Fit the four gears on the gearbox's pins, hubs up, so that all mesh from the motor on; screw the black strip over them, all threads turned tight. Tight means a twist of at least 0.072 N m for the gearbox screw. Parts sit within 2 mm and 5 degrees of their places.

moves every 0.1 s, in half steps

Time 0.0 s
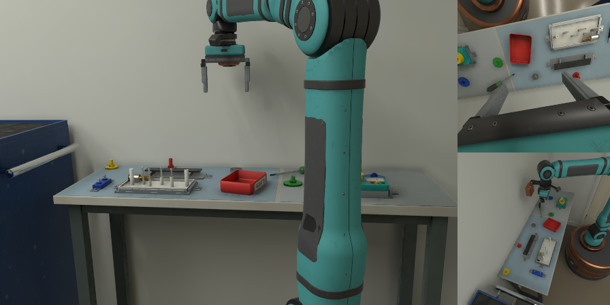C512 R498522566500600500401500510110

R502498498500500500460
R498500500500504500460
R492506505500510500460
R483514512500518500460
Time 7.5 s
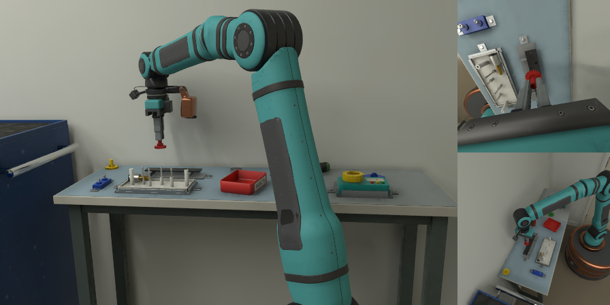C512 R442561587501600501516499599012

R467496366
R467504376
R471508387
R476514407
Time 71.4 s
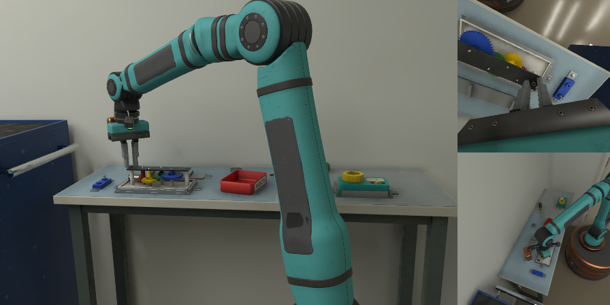C512 R426575557500600500418500443015

R502498497500356500500
R503498497500358500500
R502498499498358501500
R502498499498358501500
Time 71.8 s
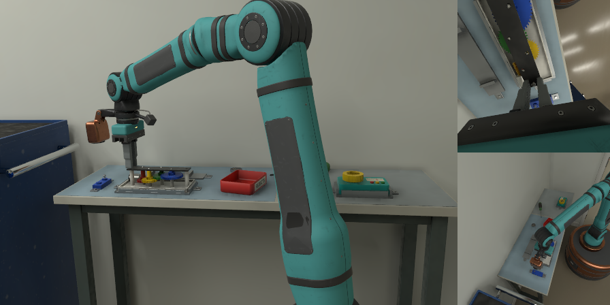C512 R426575557500600500482500402015

R502498498498356500500
R502498498500356500500
R500498498500356500500
R501498498500356500500
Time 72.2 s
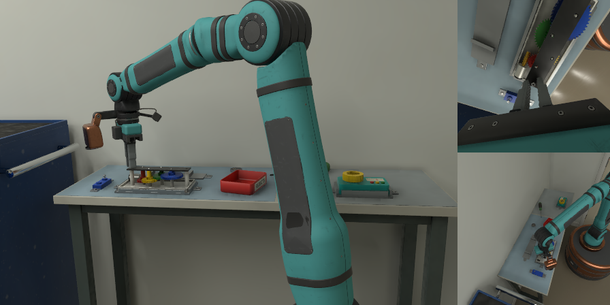C512 R426575557500600500557500418015

R501498498500356500500
R501498499500356500500
R502496499500356500500
R501496497500356500500
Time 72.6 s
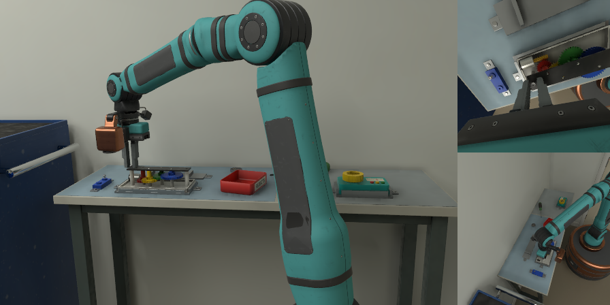C512 R426575557500600500598500482015

R502498498500356500500
R502498498500374500500
R502498498500414500500
hold
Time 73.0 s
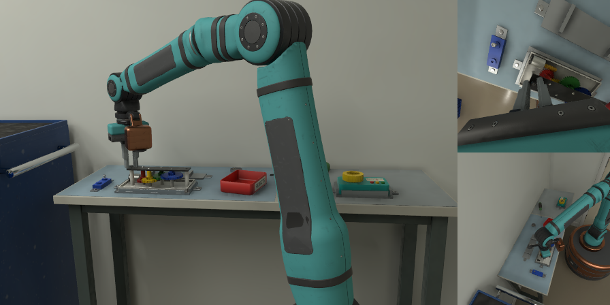C512 R426575557500600500587500550015

hold
R504496498500496500500
hold
R502498497500500500485
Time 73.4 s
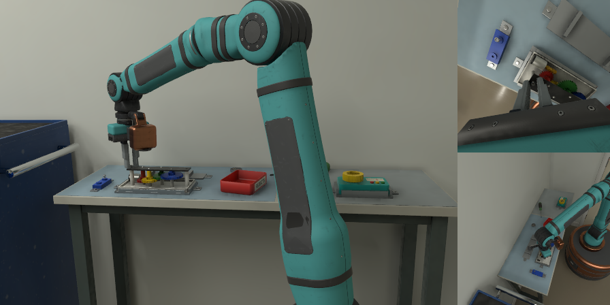C512 R427575557500600500583500556015

R501498498
hold
hold
R501498498500516500500
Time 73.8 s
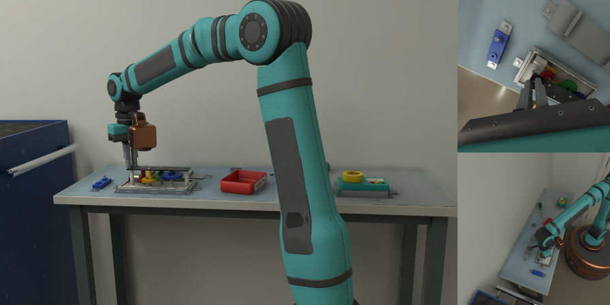C512 R426575557500600500583500556008

R501498498500556500500
R501498498500598500500
R501498498500626500500
R503498499500638500500
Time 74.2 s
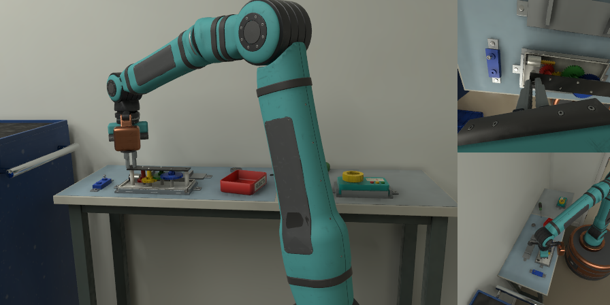C512 R426575557500600500600500509008

R504498499500642500500
R504498498500644500500
R506498499500644500500
R506498498500644500500
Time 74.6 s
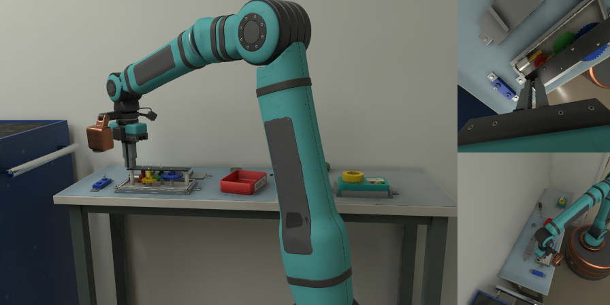C512 R426575557499600500577500437008

R506498498499644498500
R507498499500644497500
R508498498499644497500
R507498499501644498500
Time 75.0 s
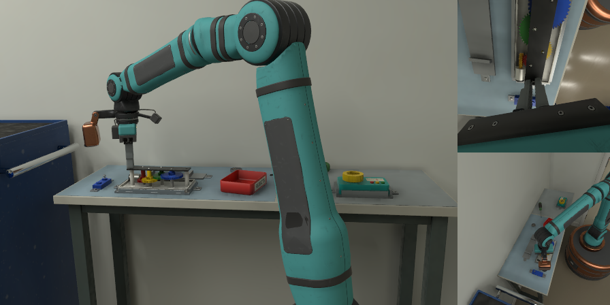C512 R426575557499600499510499400008

R509498498500644498500
R508500498500644498500
R509500496500644498500
R509500496499644498500
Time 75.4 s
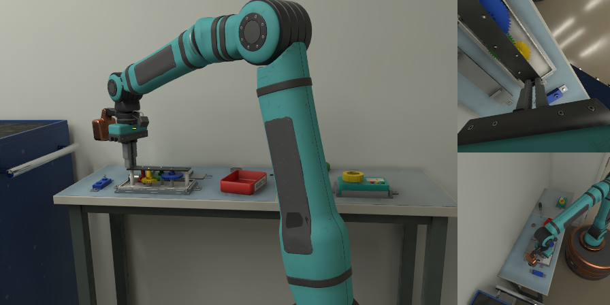C512 R426575558498600500436499423008

R508498494498644497500
R508498494499644496500
R506498494498644496500
R507498494499644497500
